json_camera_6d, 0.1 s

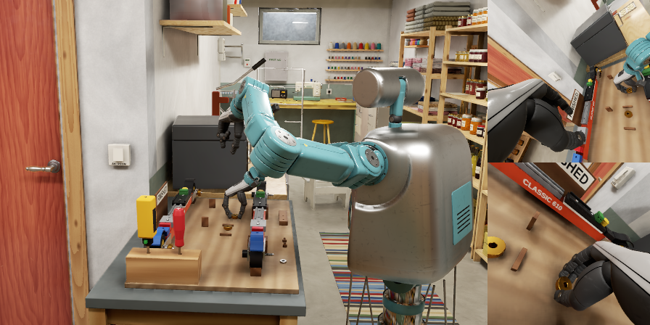R -33 192 1884, -1 98 21, -92 -9 38, 20, tips 15 28 124, 25 62 126, 6 64 125. L -47 -48 1540, -12 93 34, 58 35 -74, 22, tips 15 -21 124, 16 -73 126, 6 -43 74. Base. Camera 1495, 1 -98 -21
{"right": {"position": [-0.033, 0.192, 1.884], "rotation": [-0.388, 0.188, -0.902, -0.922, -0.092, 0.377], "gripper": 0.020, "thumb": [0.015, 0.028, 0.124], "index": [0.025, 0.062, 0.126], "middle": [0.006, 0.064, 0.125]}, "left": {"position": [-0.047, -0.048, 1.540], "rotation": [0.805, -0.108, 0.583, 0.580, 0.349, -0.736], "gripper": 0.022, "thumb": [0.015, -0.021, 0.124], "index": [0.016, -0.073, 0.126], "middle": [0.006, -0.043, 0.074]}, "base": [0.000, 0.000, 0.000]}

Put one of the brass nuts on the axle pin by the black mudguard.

{"right": {"position": [-0.033, 0.177, 1.881], "rotation": [-0.396, 0.182, -0.900, -0.918, -0.101, 0.383], "gripper": 0.005, "thumb": [0.016, 0.041, 0.121], "index": [0.023, 0.054, 0.124], "middle": [0.006, 0.059, 0.123]}, "left": {"position": [-0.047, -0.048, 1.540], "rotation": [0.805, -0.108, 0.583, 0.580, 0.349, -0.736], "gripper": 0.022, "thumb": [0.015, -0.021, 0.124], "index": [0.016, -0.072, 0.126], "middle": [0.006, -0.043, 0.075]}, "base": [0.000, 0.000, 0.000]}
